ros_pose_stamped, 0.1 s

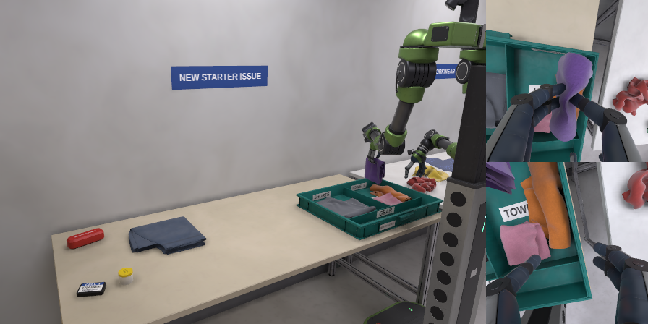R 343 -273 172, 15 0 -99, -15 -99 -2, 79, tips 0 -49 146, 12 47 147, -12 47 147. L 543 -177 223, 16 -18 -97, 1 -98 18, 4, tips 0 10 142, 12 -10 145, -12 -11 145. Base. Camera -830 1571 815, 83 -49 -28, -51 -86 0
right_pose: {position: {x: 0.3430, y: -0.2731, z: 0.1725}, orientation: {x: -0.994, y: 0.078, z: -0.077, w: 0.006}}
right_gripper: {position: 0.0790}
right_thumb: {thumb_x: 0.0000, thumb_y: -0.0488, thumb_z: 0.1456}
right_index: {index_x: 0.0115, index_y: 0.0474, index_z: 0.1468}
right_middle: {middle_x: -0.0115, middle_y: 0.0472, middle_z: 0.1466}
left_pose: {position: {x: 0.5431, y: -0.1770, z: 0.2233}, orientation: {x: 0.993, y: 0.011, z: 0.079, w: 0.090}}
left_gripper: {position: 0.0035}
left_thumb: {thumb_x: 0.0000, thumb_y: 0.0101, thumb_z: 0.1423}
left_index: {index_x: 0.0115, index_y: -0.0098, index_z: 0.1448}
left_middle: {middle_x: -0.0115, middle_y: -0.0112, middle_z: 0.1452}
base: {forward: 0.0000, left: 0.0000, turn_left: 0.000}

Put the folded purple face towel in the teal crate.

right_pose: {position: {x: 0.3431, y: -0.2717, z: 0.1730}, orientation: {x: -0.994, y: 0.078, z: -0.077, w: 0.005}}
right_gripper: {position: 0.0791}
right_thumb: {thumb_x: 0.0000, thumb_y: -0.0491, thumb_z: 0.1455}
right_index: {index_x: 0.0115, index_y: 0.0471, index_z: 0.1468}
right_middle: {middle_x: -0.0115, middle_y: 0.0473, middle_z: 0.1469}
left_pose: {position: {x: 0.5394, y: -0.1597, z: 0.2027}, orientation: {x: 0.987, y: 0.009, z: 0.053, w: 0.151}}
left_gripper: {position: 0.0000}
left_thumb: {thumb_x: 0.0000, thumb_y: -0.0041, thumb_z: 0.1355}
left_index: {index_x: 0.0115, index_y: 0.0009, index_z: 0.1404}
left_middle: {middle_x: -0.0115, middle_y: 0.0016, middle_z: 0.1400}
base: {forward: 0.0000, left: 0.0001, turn_left: 0.000}
